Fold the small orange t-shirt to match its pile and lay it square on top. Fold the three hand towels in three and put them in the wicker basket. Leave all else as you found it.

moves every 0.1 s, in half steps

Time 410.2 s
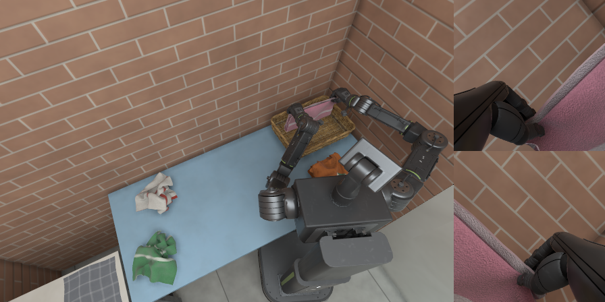C558 R615761485478587545463450578001t513530605i517544606m502543606r490538602l477540591e680731389 L565761467490587549517550415003t516474606i519458605m502458607r489461603l477460592e535781376

hold
hold
hold
hold
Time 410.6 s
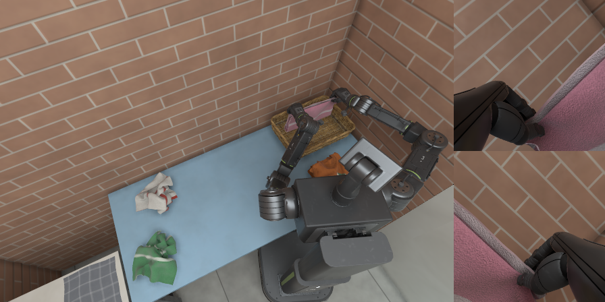C558 R615761486478587545463450578001t513530605i517544606m502543606r490538602l477540591e680731389 L565761467490587549517550415003t516474606i519458605m502458607r489461603l477460592e535781376

hold
hold
R499502512502498499500 L502502508
R501504526503496501500 L505504520503498501500e495484522
R502510546503494501500 L508510536504494500500e489474534
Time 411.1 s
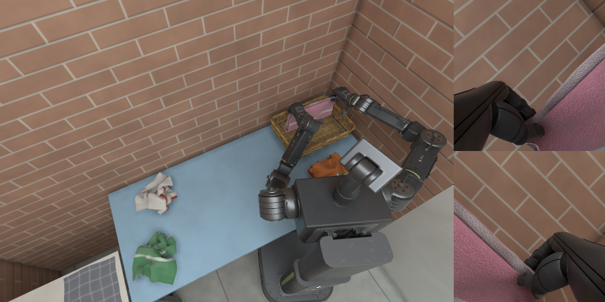C558 R615762488477586545462449577001t513530605i517544606m502543606r490538602l477540591e679730390 L566761469490586549518551416003t516474606i519458605m502458607r489461603l477460592e535780377

R502516561504494503500 L511518548505492502500e482466542
R500522566505494502500 L510522555505494502500e480462542
R499526564505494502500 L506528555507496501500e479464541
R496528562507496501500e440478546 L500532553507498501500e477466535
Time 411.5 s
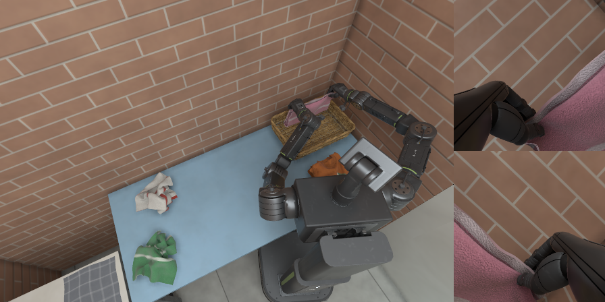C558 R615766500474585545459448575001t513530605i517544606m502543606r490538602l477540591e672727397 L568765478487585552520553418003t516474606i519458606m502458607r489461603l477460592e532775384

R495528560510500502500e440528537 L494536549507498501500e474468534
R491538557510502502500e439586526 L491542551509500500500e470466534
R490550553509502505500 L488552550509500500500e469466532
R491564542508502503500 L487560544507500501500e470466530
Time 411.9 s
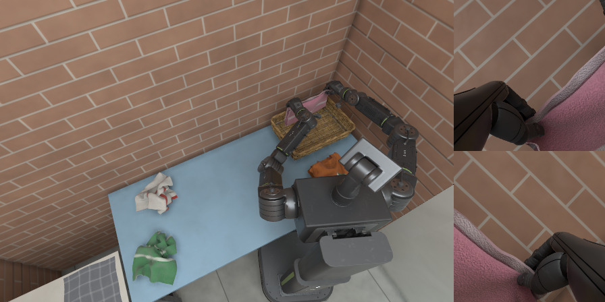C558 R614772510473582550460443572001t513530605i517544606m502543606r490538602l477540591e662736402 L567773487485582555521557421003t516474606i519458606m502458607r489461603l477460592e528770389

R494572529506502504500 L487566533506500499500e473470524
R497576512 L491568518e481480516
R498578501 L494570505502500499500e494494505
R501576493499500498500 L498572496497502499500e505504496
